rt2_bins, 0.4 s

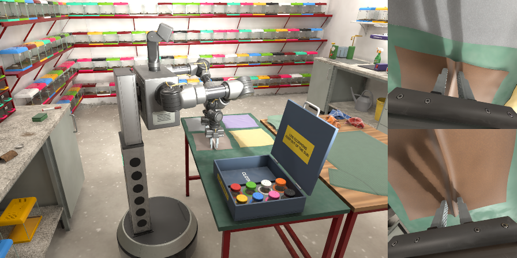R 379 -81 13, 0 0 -100, 97 -24 0, 23. L 425 103 13, 0 0 -100, 97 -25 0, 23. Base. Camera -245 -1392 799, 32 85 -42, 94 -35 0

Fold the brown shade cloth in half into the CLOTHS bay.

0 128 127 128 128 128 128 231 128 128 128 129 128 128 230 128 128 128
